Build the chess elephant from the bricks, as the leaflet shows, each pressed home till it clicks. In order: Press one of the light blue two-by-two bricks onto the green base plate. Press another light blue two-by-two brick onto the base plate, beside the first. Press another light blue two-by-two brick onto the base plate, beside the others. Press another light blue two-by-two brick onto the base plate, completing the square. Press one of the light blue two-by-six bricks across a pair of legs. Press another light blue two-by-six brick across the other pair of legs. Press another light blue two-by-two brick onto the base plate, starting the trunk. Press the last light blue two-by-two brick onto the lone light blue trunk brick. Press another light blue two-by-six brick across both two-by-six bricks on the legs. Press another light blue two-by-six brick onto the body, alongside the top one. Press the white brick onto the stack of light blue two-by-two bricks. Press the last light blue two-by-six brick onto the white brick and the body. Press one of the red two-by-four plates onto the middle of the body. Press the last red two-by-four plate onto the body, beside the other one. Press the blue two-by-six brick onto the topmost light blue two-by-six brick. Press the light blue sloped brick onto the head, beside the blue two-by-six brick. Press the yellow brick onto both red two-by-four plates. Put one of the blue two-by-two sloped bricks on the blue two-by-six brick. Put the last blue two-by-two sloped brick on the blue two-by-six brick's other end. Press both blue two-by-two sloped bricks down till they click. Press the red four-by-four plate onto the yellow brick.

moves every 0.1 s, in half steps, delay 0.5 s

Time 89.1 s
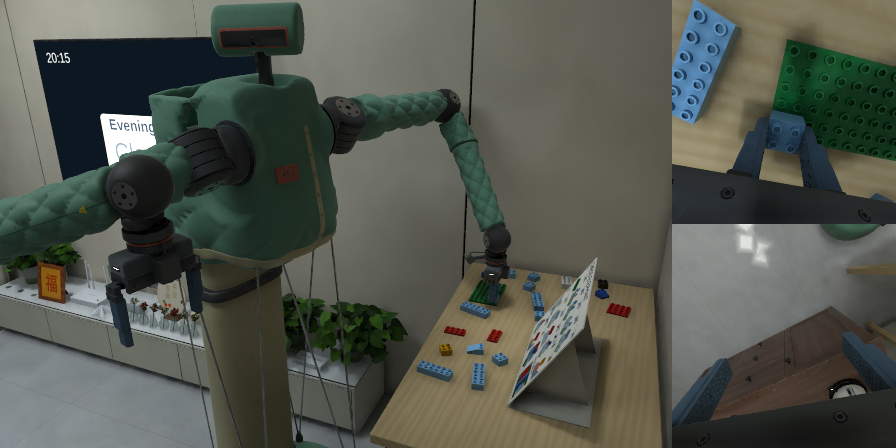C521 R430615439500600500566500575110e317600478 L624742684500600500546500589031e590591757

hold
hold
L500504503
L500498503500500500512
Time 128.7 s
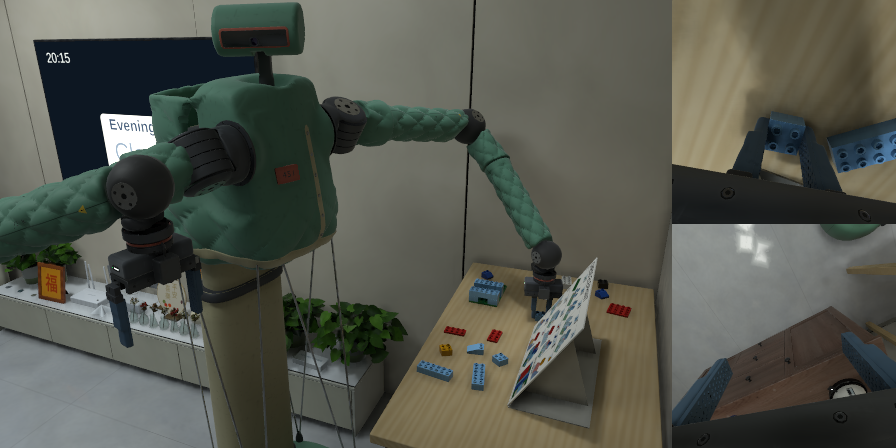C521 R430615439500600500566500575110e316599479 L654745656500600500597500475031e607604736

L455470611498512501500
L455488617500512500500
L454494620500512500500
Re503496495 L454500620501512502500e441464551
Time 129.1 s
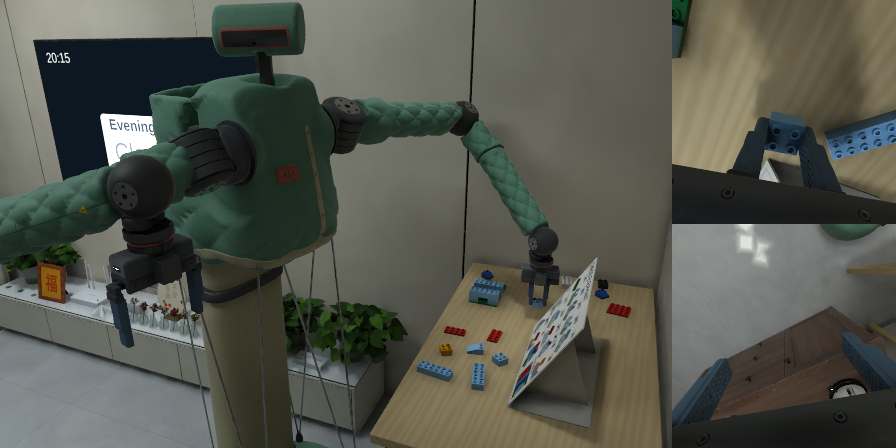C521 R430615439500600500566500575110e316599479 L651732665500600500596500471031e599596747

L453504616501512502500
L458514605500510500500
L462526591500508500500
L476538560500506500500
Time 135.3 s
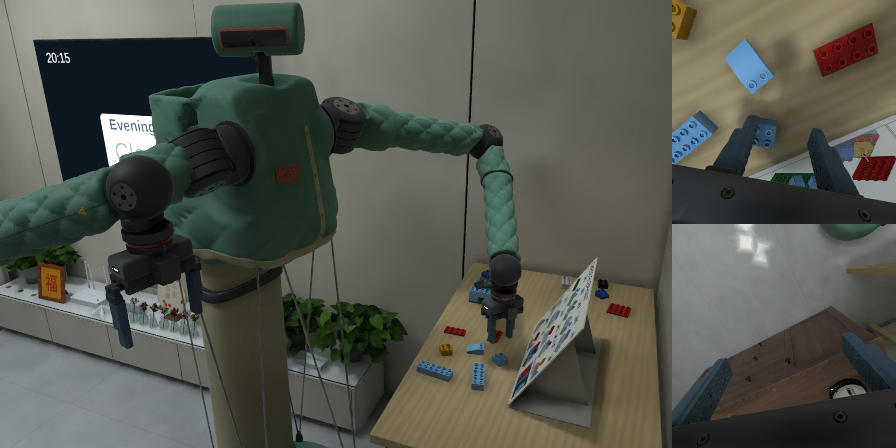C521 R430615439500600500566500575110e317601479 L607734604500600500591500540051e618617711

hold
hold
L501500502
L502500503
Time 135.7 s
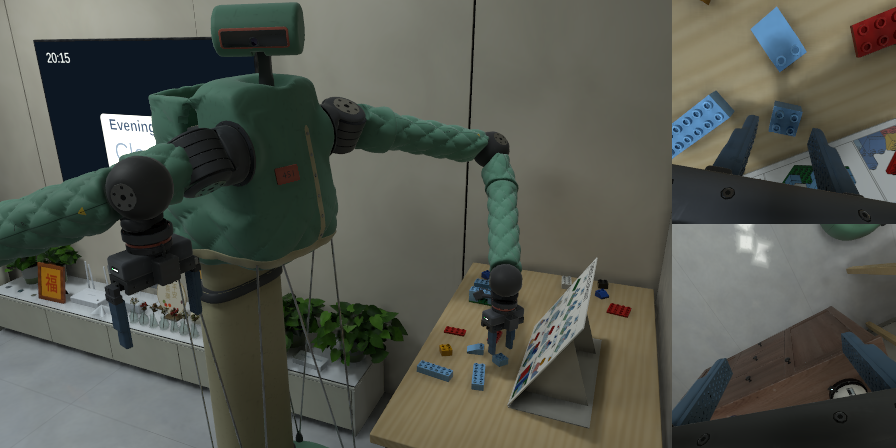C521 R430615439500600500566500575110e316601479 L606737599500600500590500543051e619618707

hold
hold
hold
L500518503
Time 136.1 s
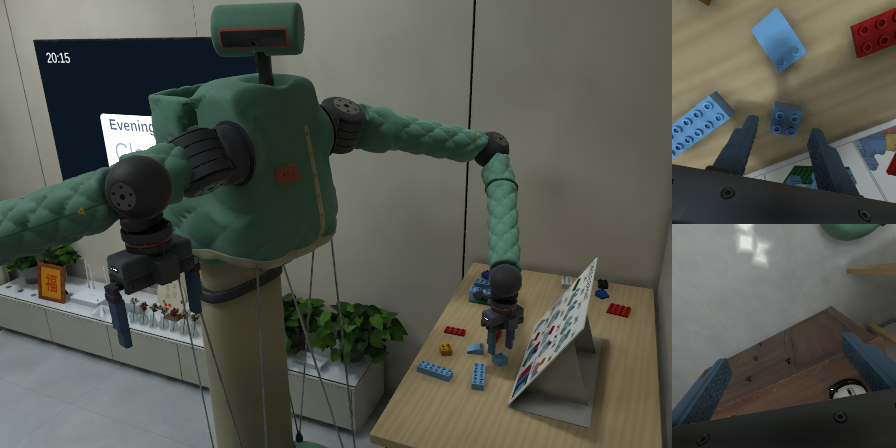C521 R430615439500600500566500575110e316600479 L606737599500600500591500542051e619618707

L501536502
L500538500
L502528499
L501516502
L500506503499500498460
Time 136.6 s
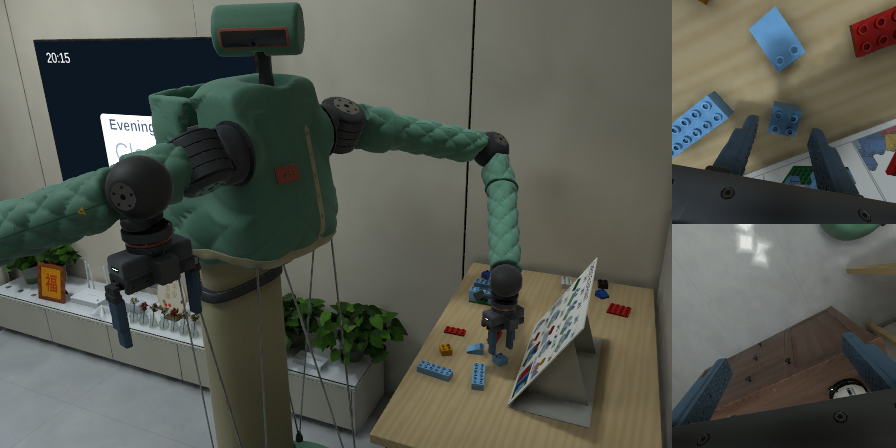C521 R430615439500600500566500575110e316600479 L607737599500600500591500542051e619619707

L500500503499500498460
L500500503500500500460
L500498503500500500460
L500498503500500500490
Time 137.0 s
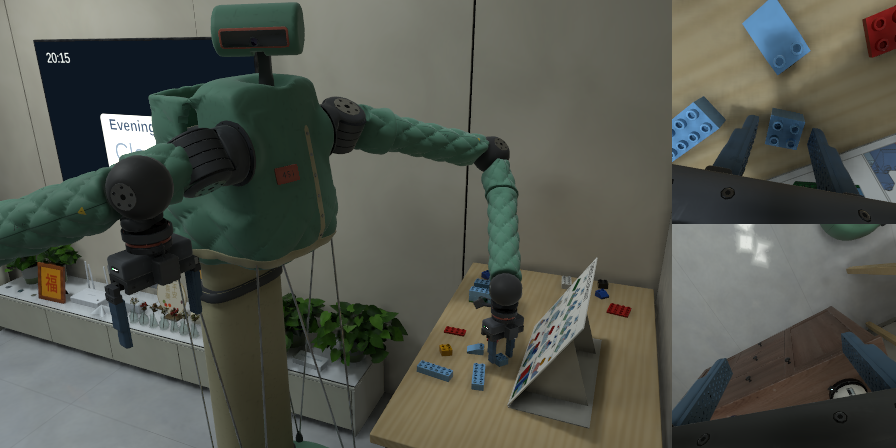C521 R430615439500600500566500575110e317600479 L607745599500600500591500542051e619623705

L500498503500500500490
L500494503498500501490
L502470509498498501500
L504444525500494500500
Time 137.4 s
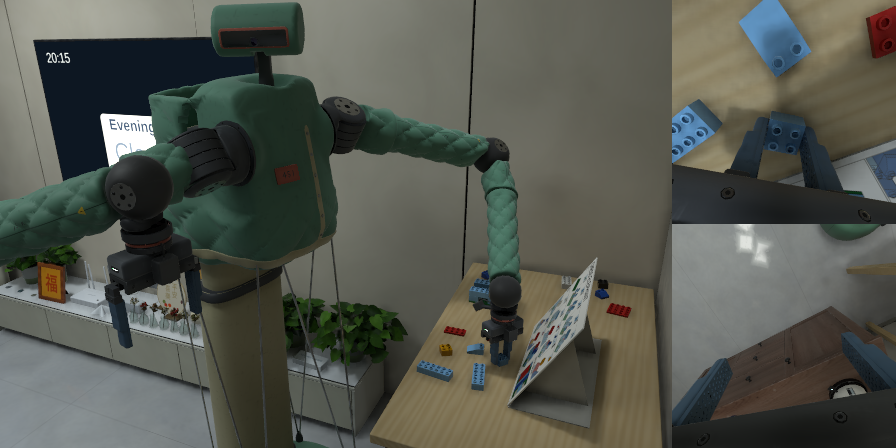C521 R430615439500600500566500575110e316600479 L607745599500600500591500542031e619623705

L510436558500490500500
L518446590500488500500e476446583
L524464611500484500500e466448590
L526478620500482500500e459450593
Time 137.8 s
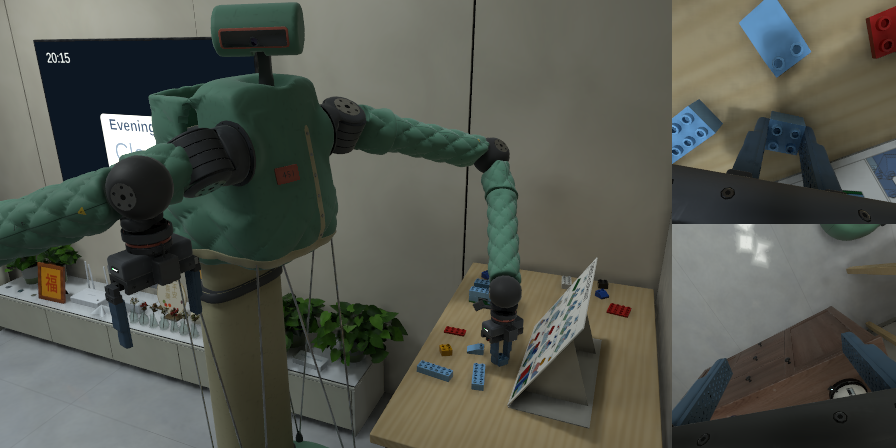C521 R430615439500600500566500575110e316601479 L607744599500600500591500543031e619622706

L525490623500480500500e456454586
L527492621500480500500
L526494620500480500500
L526494624500478500500
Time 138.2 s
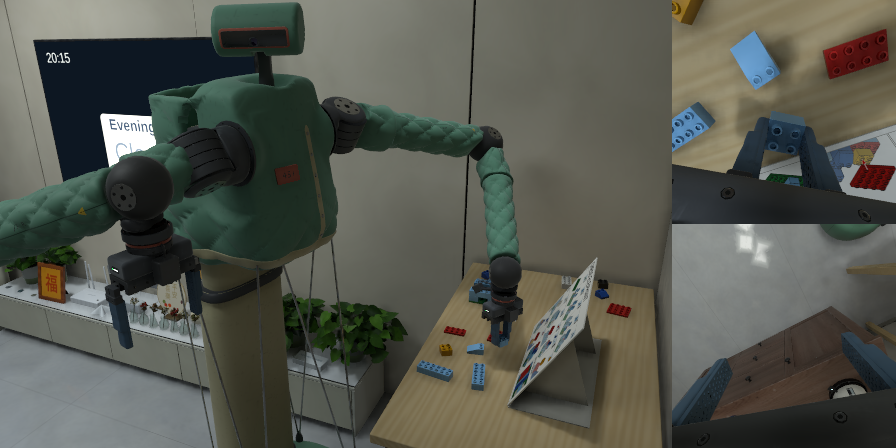C521 R430615439500600500566500575110e316601479 L610733613500600500587500549031e614611724

L524492621500478500500
L525492623500478500500
L524492624500478500500
L524492624500478500500
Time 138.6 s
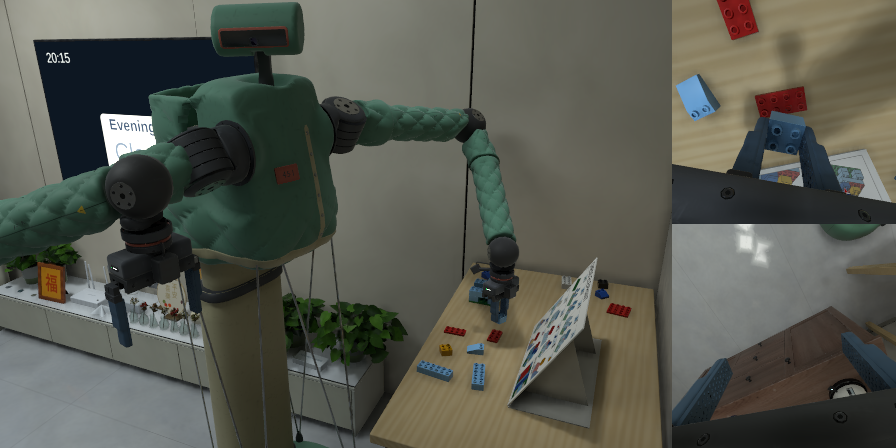C521 R430615439500600500566500575110e317600478 L615730638500600500579500561031e603600742

L524492621500478500500
L527492621500480500500e452464543
L525492623500482500500e453468537
L524494618502482499500e458474531
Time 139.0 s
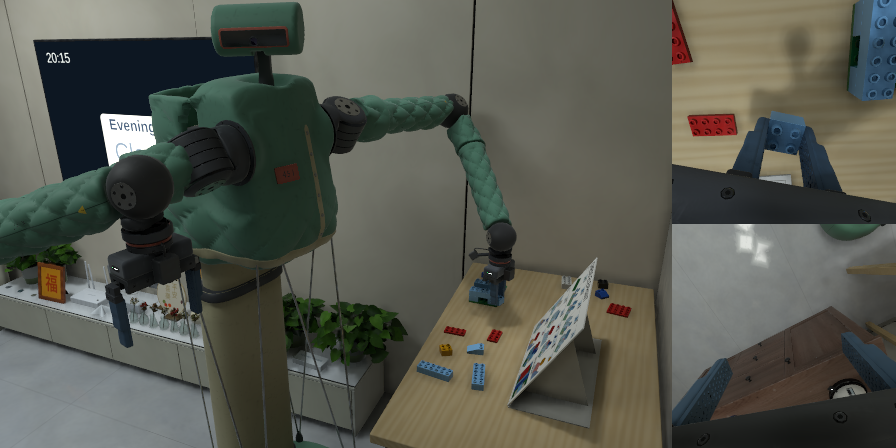C521 R430615439500600500566500575110e317600478 L621729664500600500568500573031e591590756

L522500612503484500500
L518510598500488500500
L513520569500492500500
L509528544
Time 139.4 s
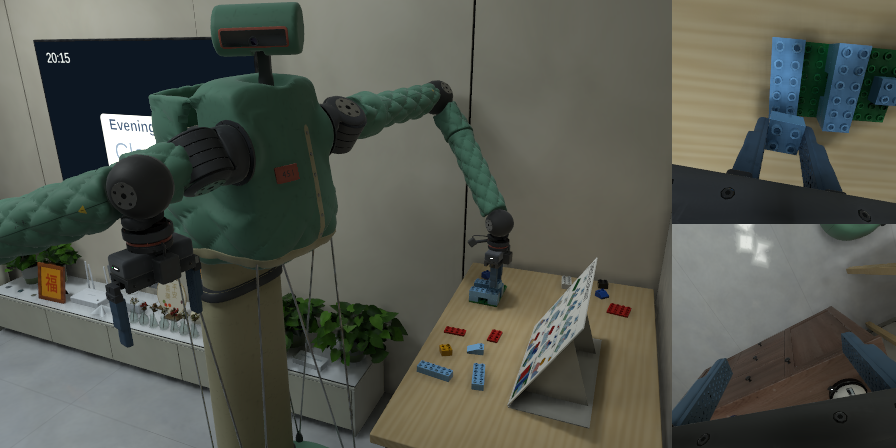C521 R430615439500600500566500575110e317600478 L626728690500600499556500583031e580581766

L502528519
L499522508
L498514501
L497508500
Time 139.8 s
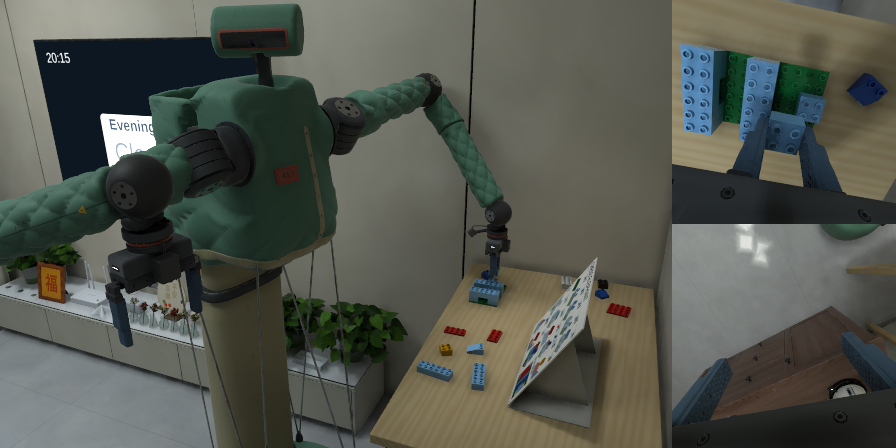C521 R430615440500600500566500575110e317601478 L631729712500600500547500588031e575577769

L497504500
hold
L499498498
hold
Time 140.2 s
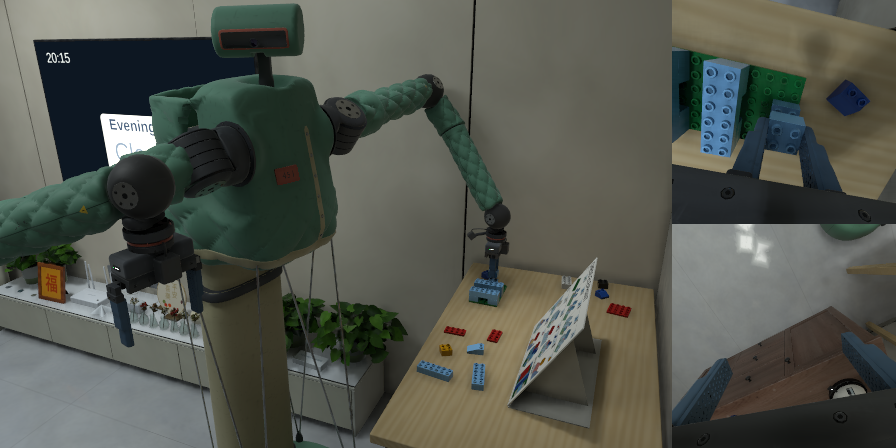C521 R430615439500600500566500575110e317601478 L632735716500600500546500589031e578579767

hold
L498498501
hold
hold
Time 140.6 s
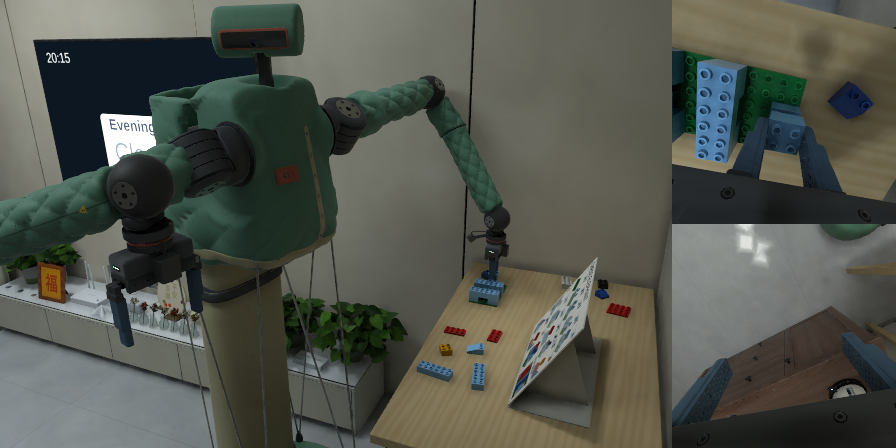C521 R430615440500600500566500575110e317601478 L632737715500600500546500589031e578580767

L497496500
L496496498
hold
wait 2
L498500501
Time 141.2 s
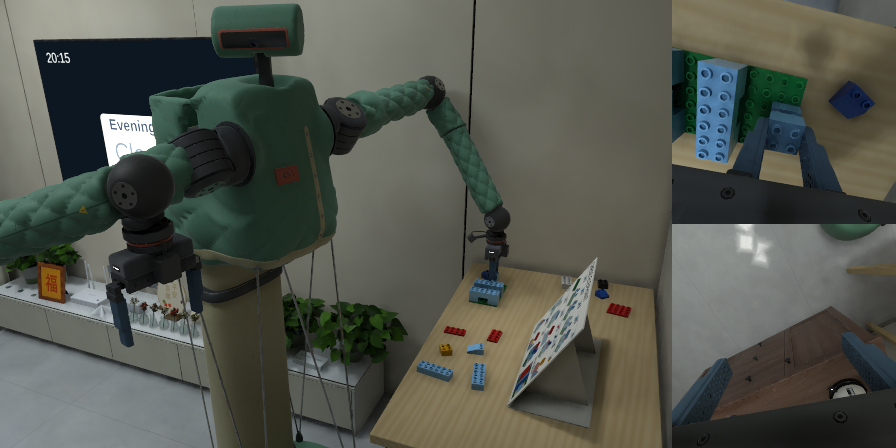C521 R430615440500600500566500575110e317601478 L632737715500600500546500589031e578580767

L497502502
L497504502
L498504501
L500502503
hold
L497500502
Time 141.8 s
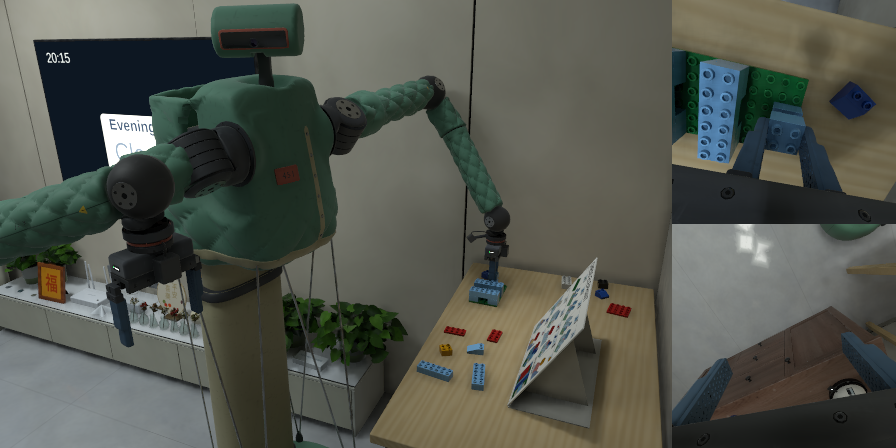C521 R430615440500600500566500575110e317601478 L632737715500600500546500589031e579580767

L494500499
L496500498
L500500497
L502502499
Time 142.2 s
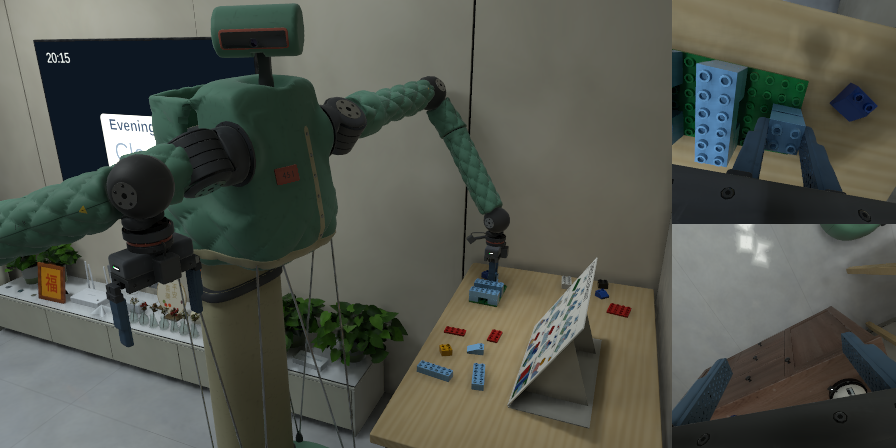C521 R430615440500600500566500575110e317601478 L632738715500600500546500589031e579581767

L498506501
L500512503
L500516503
hold
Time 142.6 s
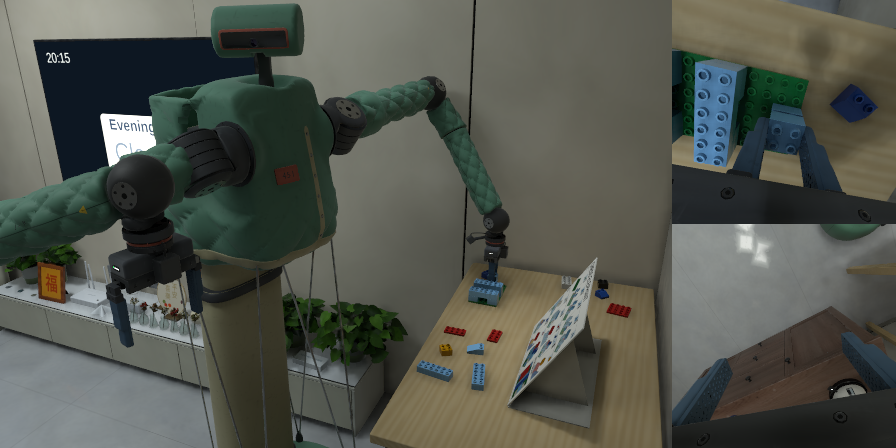C521 R430615440500600500566500575110e317601478 L631738715500600500546500589031e579581766

hold
hold
L498504501
L498500501500500500512
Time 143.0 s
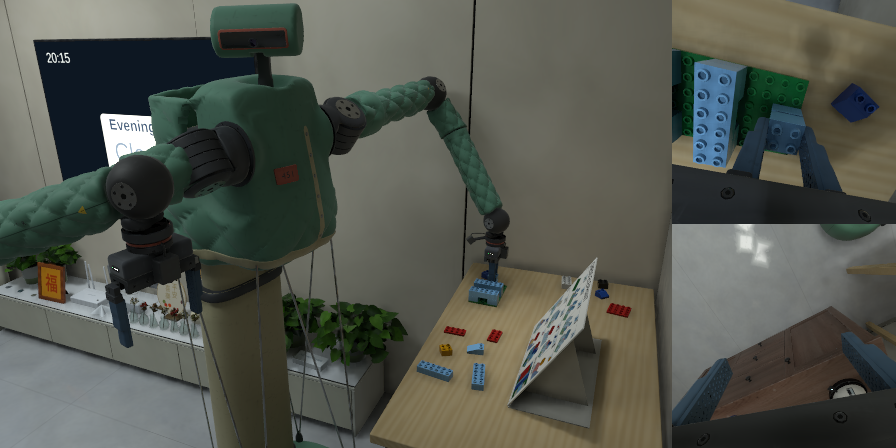C521 R430615439500600500566500575110e317601478 L631739715500600500546500589031e580581766

L498498501
hold
hold
L498492501
L496466498500504500500
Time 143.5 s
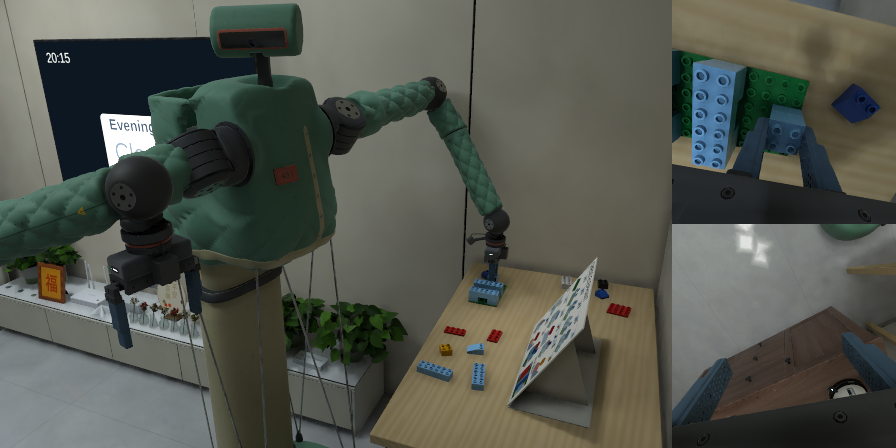C521 R430615439500600500566500575110e317601478 L631739715500600500546500589031e580581766

L494436489500508500500e467476523
L485424461500514500500e466476524
L474430429500520500500
L466456402500526500500
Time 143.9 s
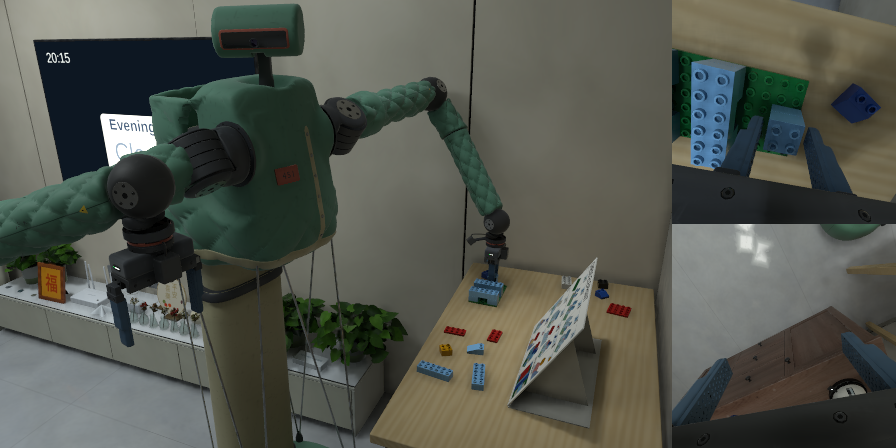C521 R430615440500600500566500575110e317601478 L632739715500600500546500589043e580581766

L462482387500530500503
L462500380500532500500
L461506383500534500500
L458510383498536501500
